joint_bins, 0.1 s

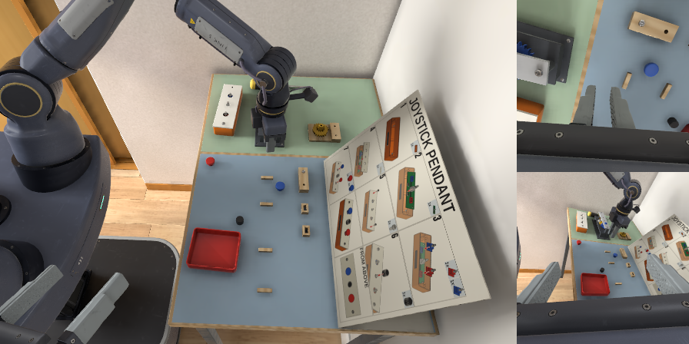R joints 35 -6 1 125 53 80 27, 330 -192 1121, 32 89 -32, 90 -18 40, 110. L joints 19 50 31 79 131 -67 38, 559 229 891, -1 0 -100, 19 -98 0, 18. Torso joints 515. Base. Camera 543 -302 1524, -1 57 -82, 100 4 1

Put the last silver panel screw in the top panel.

128 128 128 128 128 128 128 255 120 138 126 108 129 121 134 42 128 128 128 128
